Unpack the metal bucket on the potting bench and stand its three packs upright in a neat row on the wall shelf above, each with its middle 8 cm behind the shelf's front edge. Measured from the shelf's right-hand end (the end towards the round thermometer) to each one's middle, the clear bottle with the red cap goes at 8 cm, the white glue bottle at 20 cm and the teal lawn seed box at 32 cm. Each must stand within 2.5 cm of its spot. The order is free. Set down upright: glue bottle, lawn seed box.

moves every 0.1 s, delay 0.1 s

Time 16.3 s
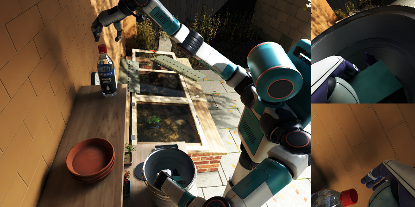C538 R457576459473593526407482468066t515507622i521588623m504588623r488588619l473587605e544592487 L521756401518598497509495400079t515499622i521406622m504405623r488405620l472401600e554669322

R544496509488506498500 Lt500490500i500510501m500511500r500511500l500506503
R540497507486508497500 Lt500492500i500504501m500511500r500511500
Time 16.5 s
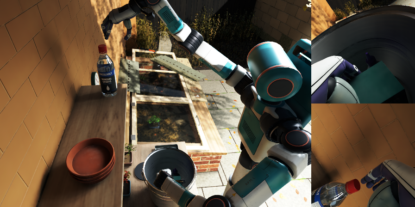C538 R465575462474594522406480472066t515507622i521588623m504588623r488588619l473587605e545593492 L521756402518598496509495401069t515495622i521411623m504410623r488410620l472404601e554669322

R538498508485509497500e512506527 Lt500498500m500500499r500503500l500505502
R538498511485508497500e513506527 Lt501484499i499507501m500501499l501507502
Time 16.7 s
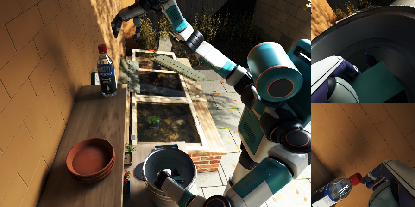C538 R474575463476596513404479480066t515507622i521588623m504588623r488588619l473587605e548595498 L521756402518598497509495401064t515493622i521414623m504415623r488415620l472407603e554669322

R537498512489505498500e512506523 L501500500t502470495i499515500m500504499r500503500l501507502
R531499509493503498500e513502519 Lt502466493i499518500m500508499
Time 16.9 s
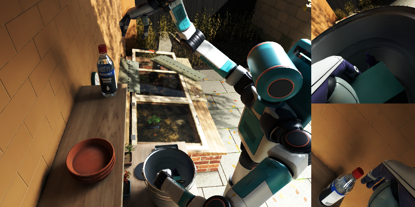C538 R484574466478598502403478489066t515507622i521588623m504588623r488588619l473587605e552598507 L521756402518598496508495400063t515492622i521414623m504415623r488415620l472412605e554669322

R518500504e509499511 Lt502464492i500520499m500510499r500504500l500496499
Lm500510499r500505500
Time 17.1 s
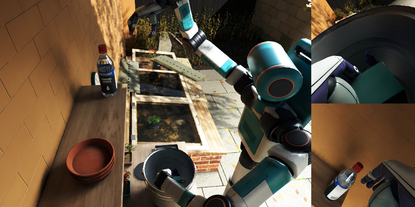C538 R490574467479598498403479492066t515507622i521588623m504588623r488588619l473587605e554598510 L521756402518598496508494401060t515491622i521416623m504416623r488416620l472413605e554669322

Ll500498499
hold
